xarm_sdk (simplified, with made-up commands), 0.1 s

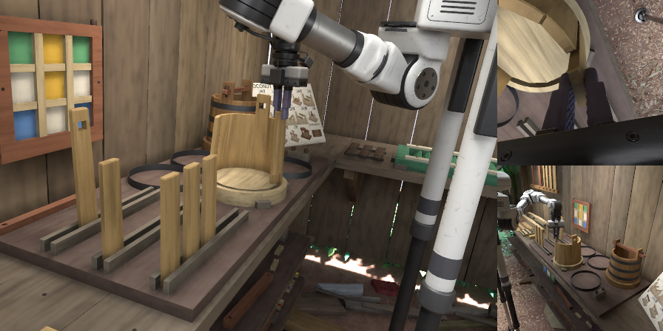R 513 -129 264, -4 2 -100, -96 28 5, 12. Base. Camera 277 889 430, 28 -92 -29, -94 -32 10
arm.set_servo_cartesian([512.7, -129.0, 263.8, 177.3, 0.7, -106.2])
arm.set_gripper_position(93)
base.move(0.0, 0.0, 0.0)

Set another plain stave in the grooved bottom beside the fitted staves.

arm.set_servo_cartesian([512.6, -129.0, 262.8, 177.3, 0.7, -106.2])
arm.set_gripper_position(0)
base.move(-0.1, 0.0, 0.0)
